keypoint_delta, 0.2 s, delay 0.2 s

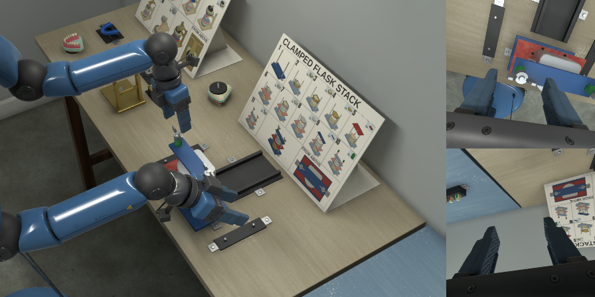R 16 1117 914, 73 64 22, -33 5 94, 62. L -127 1130 1211, 10 99 0, 61 -6 -79, 62. Base. Camera 2174, -1 71 70, 100 1 0

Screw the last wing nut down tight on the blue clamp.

R499500500 L442489535602445526605482519 B500500500
